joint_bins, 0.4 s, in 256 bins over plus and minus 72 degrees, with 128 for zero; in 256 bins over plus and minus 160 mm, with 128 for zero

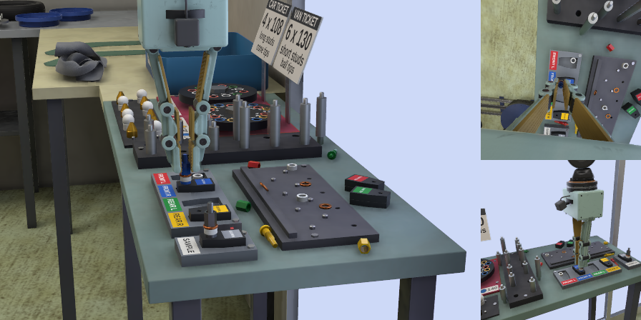R joints 30 38 100 0 42 151, 709 -391 869, 0 0 -100, -2 -100 0, 13. Torso joints 18. Camera -410 -229 1208, 93 -20 -29, -21 -98 0

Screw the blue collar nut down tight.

128 128 129 128 127 155 41 128
